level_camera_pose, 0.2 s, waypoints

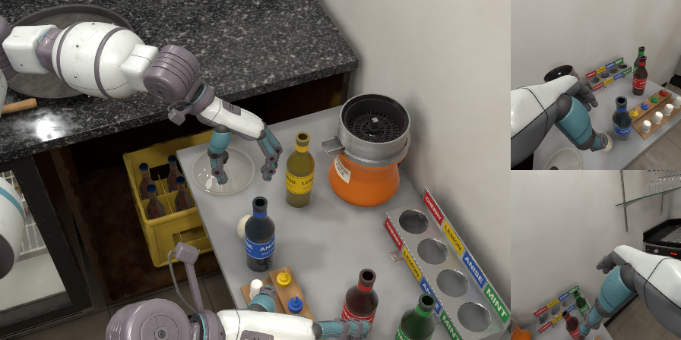R 78 848 432, 45 66 60, 86 -13 -50, 119, tips 21 -14 152, 30 130 154, 6 130 155. L -23 1051 844, 7 95 -31, -99 2 -14, 68, tips 21 -14 153, 29 -102 154, 6 -102 154. Camera 1264, 0 78 63, 100 0 0
R519712358545566560586487450119t500500500i500500500m500500500 L494763461507595469401502486068t500500500i500500500m500500500

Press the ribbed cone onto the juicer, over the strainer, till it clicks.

R520712358 L492774459509594467403501475062t500499500i500501500m500501500
